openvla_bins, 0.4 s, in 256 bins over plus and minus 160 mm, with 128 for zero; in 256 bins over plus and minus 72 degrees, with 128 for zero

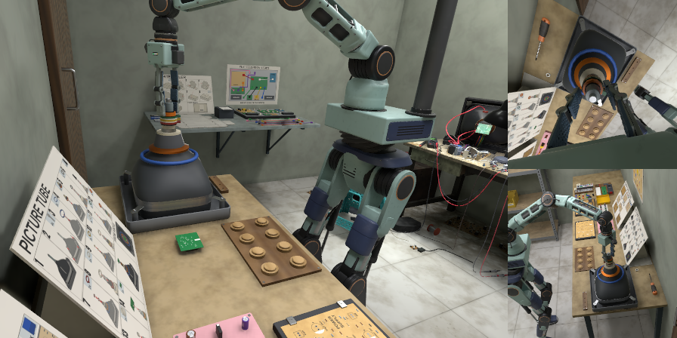R -261 -188 978, -6 94 34, 40 -29 87, 52. Base. Camera 480, 6 -94 -34

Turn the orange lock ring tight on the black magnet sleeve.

128 128 128 133 53 101 97 128 128 128
